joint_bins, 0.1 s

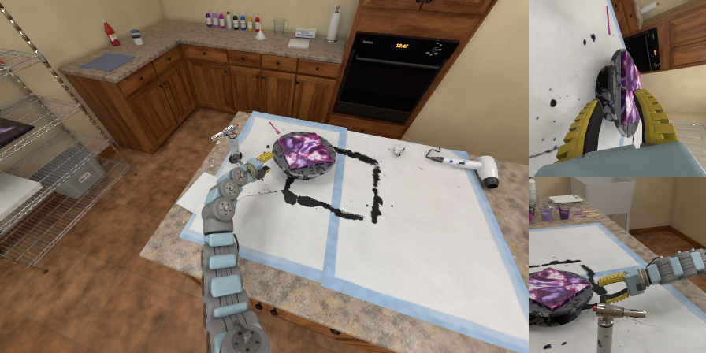R joints -11 13 -15 16 -73 -20 142, 860 179 1030, 87 -33 -37, 35 -13 93, 52. Torso joints 322. Camera 292 22 1666, 60 18 -78, 30 -96 0

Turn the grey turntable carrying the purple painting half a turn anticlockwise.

128 128 129 127 129 129 131 141 128
